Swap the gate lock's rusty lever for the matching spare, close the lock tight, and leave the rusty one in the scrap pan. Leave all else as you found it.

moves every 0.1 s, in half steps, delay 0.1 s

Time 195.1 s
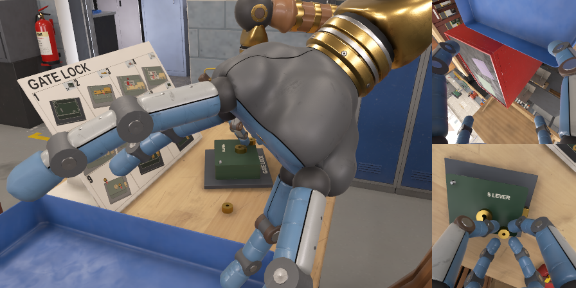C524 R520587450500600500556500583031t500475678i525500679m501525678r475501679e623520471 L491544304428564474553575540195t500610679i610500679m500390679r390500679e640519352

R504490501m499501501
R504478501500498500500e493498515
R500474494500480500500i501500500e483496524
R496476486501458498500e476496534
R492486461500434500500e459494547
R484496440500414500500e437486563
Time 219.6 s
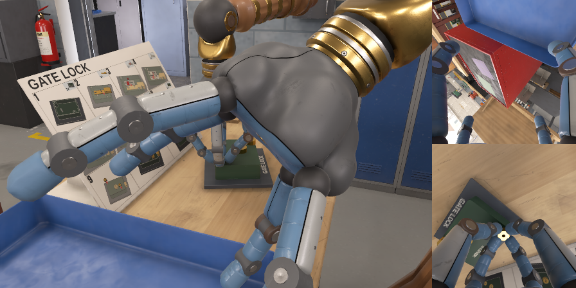C524 R502588425502600500404502527017t500482677i517500677m499518677r482498678e577502494 L491544304428564474553575540195t500610679i610500679m500390679r390500679e640519352

R500498500499608502500e532524467
R500498500499606502500i489501494m500489494
R500498500501606503500
R500496500501604503500e520518471
R500496500501602503500
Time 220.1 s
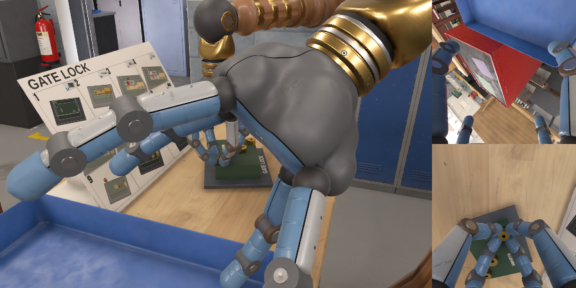C524 R502588425501600499474501597017t500482677i517500677m499518677r482499678e586508486 L491544304428564474553575540195t500610679i610500679m500390679r390500679e640519352

R500498500501582503500
R500498500500540500500
hold
R500498500501500503500
hold
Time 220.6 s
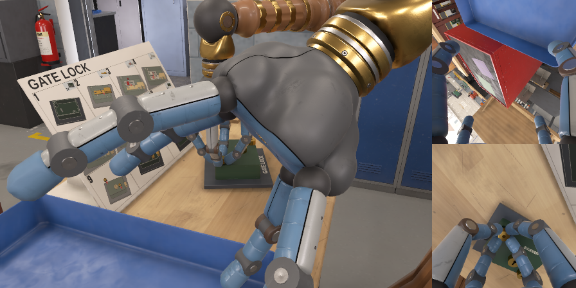C524 R501588425501600499522500598017t500483677i517500677m499519678r482499678e588510482 L491544304428564474553575540195t500610679i610500679m500390679r390500679e640519352

hold
R500496500t500504498i494500497m500493497r508500496
R500494500t500501500i499500500m500499500r501500500
R500492500t500499500i501500500m500501500r499500500
R500492500500492500500t500498499i501500499m500501499r499500499
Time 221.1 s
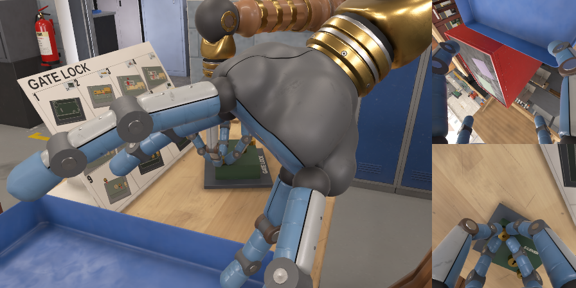C524 R501588425500600500522500598020t500482677i518500678m499521679r480500679e588510482 L491544304428564474553575540195t500610679i610500679m500390679r390500679e640519352

R502492501500456500500t500498499i502500499m500501499r499500499e483490518
R502492501500416500500t500497500i503500500m500502499r499500499e476486528
R501494503498398499500r498500500e473482531
R504498501498394499500
R502498501500394500500t500498501i503500501m500502501r498500500e466476531
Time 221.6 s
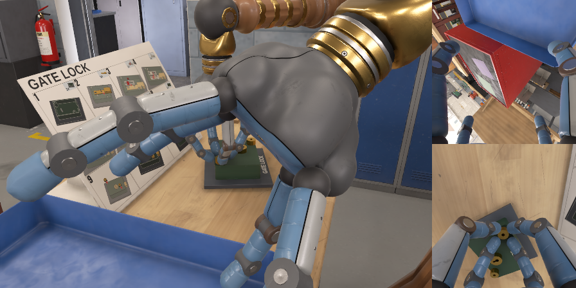C524 R501587425500600500451500587025t500479677i521500677m499523677r477499678e584507489 L491544304428564474553575540195t500610679i610500679m500390679r390500679e640519352

R502498501500394500500t500497501i503500501r498500500
R503498503501394498500t500497502i503500501m501502501r498501501e459468533
R502498501499392497500i503500501
R502498501499390497500t500499501e453462533
R502498501498388499500t500499500
